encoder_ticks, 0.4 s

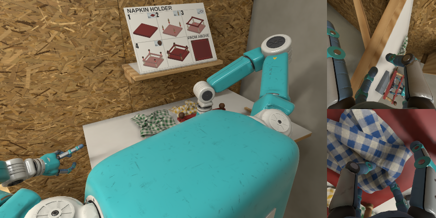R joints -51 132 51 137 102 -66 -11, 281 -324 63, -3 -10 -99, 24 96 -10, 32, tips 0 -23 123, 71 0 123, 0 23 123, -71 0 123. L joints 95 66 -123 99 -139 -24 101, 534 189 34, 36 -80 -49, 86 9 50, 26, tips 0 20 123, 94 0 110, 0 -20 123, -92 0 112. Torso joints 377. Base. Camera -207 231 603, 72 -50 -49, -59 -81 -4
1465,3546,2630,3612,3214,1294,1922,32,0,-23,123,71,0,123,0,23,123,-71,0,123,3134,2795,650,3171,472,1780,3201,26,0,20,123,94,0,110,0,-20,123,-92,0,112,377,0,0,2048

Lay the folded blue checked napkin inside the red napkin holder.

1471,3507,2634,3614,3229,1307,1890,31,0,-24,123,72,0,123,0,20,124,-71,0,123,3134,2795,650,3171,472,1780,3201,26,0,20,123,97,0,107,0,-20,123,-96,0,108,377,0,0,2048
